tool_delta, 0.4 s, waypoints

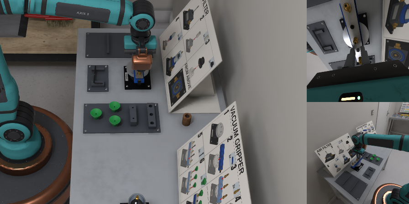R 33 1265 1330, 0 100 0, 100 0 9, 17. Camera 1370, 5 74 67, 100 -7 0

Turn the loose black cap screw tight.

R500500500501500384500
